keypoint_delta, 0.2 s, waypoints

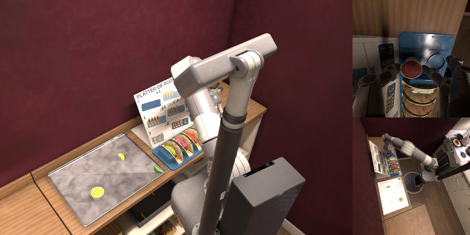R 233 1131 1291, 0 100 0, 68 0 -73, 49, tips 0 -37 176, 30 95 176, 0 35 178, -30 103 173. Base. Camera 2083, 4 67 75, 100 -5 0

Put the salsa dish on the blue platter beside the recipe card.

R500515500510499489489499511t500506499i500500500m500491498r500505497 B500500500
